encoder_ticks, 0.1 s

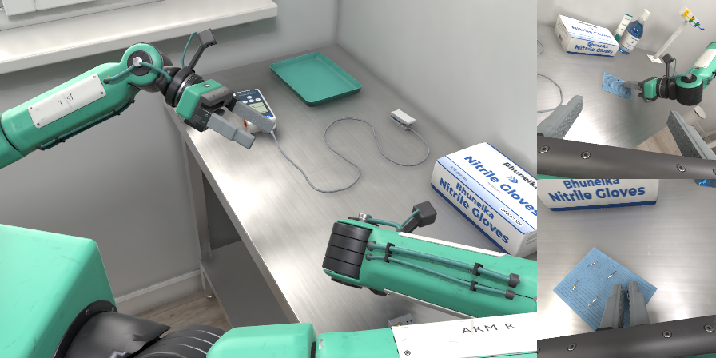R joints -42 104 17 137 32 -77 -67, 467 -464 20, 54 -46 -71, -65 -76 0, 8. L joints 68 11 -61 86 -71 55 -19, 570 -189 179, -19 -92 -34, -92 5 39, 110. Torso joints 525. Camera -127 -374 696, 74 18 -65, 22 -98 -1
1574,3232,2241,3608,2412,1168,1283,8,2819,2174,1359,3028,1238,2676,1834,110,525

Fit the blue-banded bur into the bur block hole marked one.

1569,3234,2241,3607,2409,1171,1288,9,2819,2174,1359,3027,1238,2676,1834,110,525
